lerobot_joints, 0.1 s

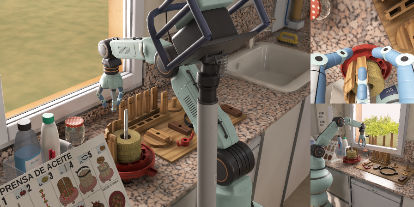R joints 9 34 66 -1 73 146, 594 -97 209, 1 -3 -100, -90 -44 0, 40, tips 0 -28 147, 24 14 147, -24 14 146. Torso joints 306. Base. Camera -557 1100 1060, 55 -71 -45, -78 -63 4
{"j1.pos": 8.7, "j2.pos": 34.2, "j3.pos": 66.0, "j4.pos": -0.9, "j5.pos": 73.2, "j6.pos": 145.8, "grip.pos": 28, "thumb_x.pos": 0.0, "thumb_y.pos": -27.6, "thumb_z.pos": 146.9, "index_x.pos": 24.3, "index_y.pos": 14.2, "index_z.pos": 146.5, "middle_x.pos": -24.2, "middle_y.pos": 14.3, "middle_z.pos": 146.5, "t1.pos": 305.6, "forward.pos": 0.0, "left.pos": 0.0, "turn_left.pos": 0.0}

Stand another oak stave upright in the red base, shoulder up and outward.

{"j1.pos": 11.7, "j2.pos": 36.6, "j3.pos": 62.5, "j4.pos": 0.2, "j5.pos": 73.0, "j6.pos": 151.6, "grip.pos": 28, "thumb_x.pos": 0.0, "thumb_y.pos": -27.7, "thumb_z.pos": 146.9, "index_x.pos": 23.6, "index_y.pos": 13.9, "index_z.pos": 146.4, "middle_x.pos": -24.4, "middle_y.pos": 14.2, "middle_z.pos": 146.4, "t1.pos": 305.6, "forward.pos": 0.0, "left.pos": 0.0, "turn_left.pos": 0.0}
